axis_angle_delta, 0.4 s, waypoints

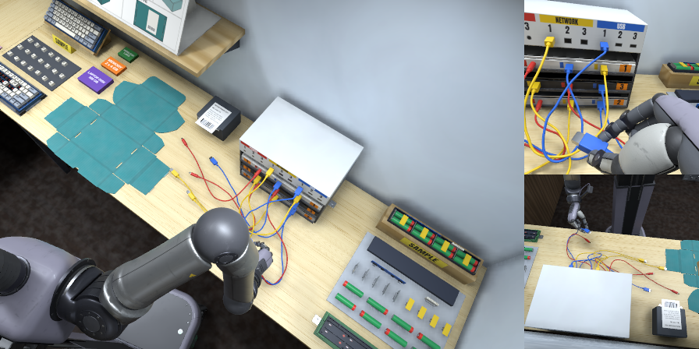R 340 -351 155, 45 48 -76, 73 -69 0, 4, tips 14 28 104, 15 51 106, 6 38 53, -8 36 47. Base. Camera 81 -424 1130, 44 12 -89, 36 -93 5

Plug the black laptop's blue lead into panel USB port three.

position: 0.7 -7.1 1.1; rotation: -0.01 0.01 -1.00 20.8; gripper: 0.0; thumb: 0.1 1.0 -0.3; index: -0.1 -1.1 -0.4; middle: 0.0 0.0 0.0; ring: 0.0 0.0 0.0
